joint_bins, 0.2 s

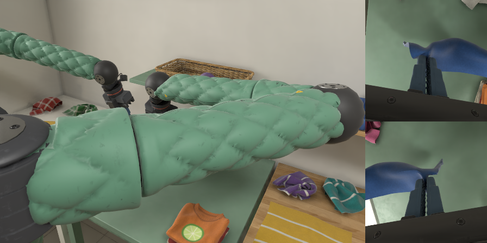R joints 91 40 -100 120 -113 71 85, 708 -54 1064, 32 13 -94, 2 -99 -13, 5. L joints 94 47 -104 122 68 -67 80, 709 119 1064, 32 -14 -94, -3 -99 13, 4. Torso joints 795. Base. Camera -31 -546 1558, 77 43 -46, 50 -87 3

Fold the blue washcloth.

127 129 128 135 128 131 133 15 128 130 127 135 126 126 133 14 128 128 128 128
